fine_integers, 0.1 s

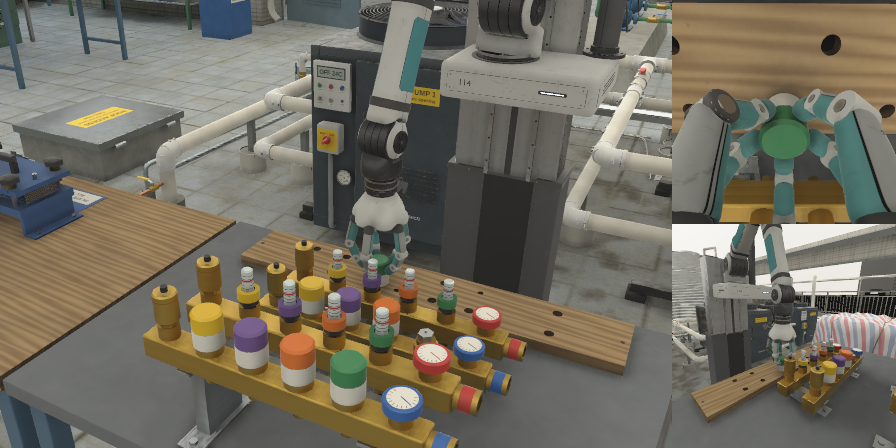R 517 -76 68, 0 0 -100, 80 60 0, 36, tips 0 -25 147, 24 -8 146, 15 21 147, -16 21 147, -25 -8 146. Base. Camera 1520 390 712, -78 -43 -45, -49 87 0
51718,-7620,6848,-14062,-28081,-3,3587,0,-2512,14678,2424,-779,14640,1546,2114,14681,-1552,2147,14652,-2480,-772,14632,0,0,0

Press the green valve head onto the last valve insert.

52125,-7183,9863,-13689,-28256,9,2087,0,-880,13828,399,-196,13508,186,189,13421,-224,313,13416,-355,-108,13493,-11,3,0
